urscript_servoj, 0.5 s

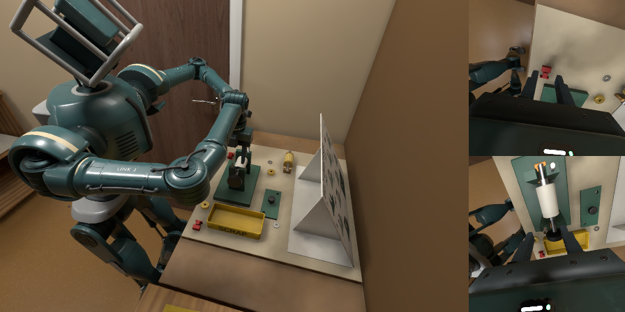R joints 91 0 -81 84 -90 99 -1, 410 80 182, -1 0 -100, 100 -10 -1, 53. L joints 80 72 -88 124 -96 86 -44, 365 297 89, 0 1 -100, 100 -10 0, 34. Torso joints 443. Base. Camera 512 -564 715, -12 77 -63, 99 17 2
servoj([1.5843, 0.0069, -1.4192, 1.4681, -1.5652, 1.7281, -0.0104]) # right
rq_move(132) # right
servoj([1.4036, 1.2566, -1.5272, 2.1562, -1.6836, 1.5066, -0.7649]) # left
rq_move(177) # left
set_torso([0.443])
set_base([0.000, 0.000, 0.0000])

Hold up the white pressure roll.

servoj([1.6035, -0.1242, -1.4278, 1.2632, -1.5809, 1.7130, -0.0847]) # right
servoj([1.4033, 1.2571, -1.5271, 2.1559, -1.6829, 1.5056, -0.7657]) # left
